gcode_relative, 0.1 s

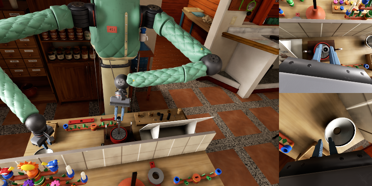R 635 -473 87, 0 0 -100, 86 -50 0, 20. L 632 -56 258, 55 -15 -82, -26 -96 0, 24. Base. Camera 1236 -127 975, -73 21 -65, 21 97 9

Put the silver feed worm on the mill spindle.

T2 G91 G1 X-0.5 Y-0.1 Z-12.2 A0.0 B0.0 C0.0 S13.8
